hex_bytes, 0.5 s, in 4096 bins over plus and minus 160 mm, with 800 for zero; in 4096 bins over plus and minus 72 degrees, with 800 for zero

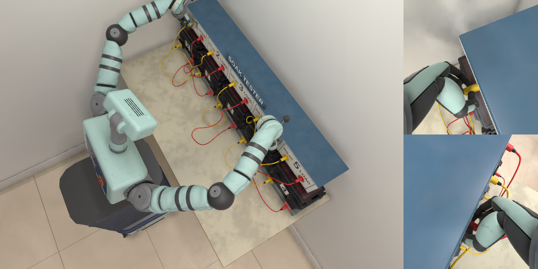R 303 1028 407, 4 78 62, 32 58 -75, 0, tips 14 30 89, 16 48 90, 6 37 53. L -33 1028 1007, 62 76 -18, 50 -57 -66, 0, tips 12 -30 89, 15 -49 90, 6 -38 53. Base. Camera 1265, 2 93 38, 100 -2 0

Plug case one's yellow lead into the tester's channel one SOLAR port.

8217FD7F0800800800FFF7F18017F3801800810800800800800800800800800800FFF800800800800800800800800800800800800
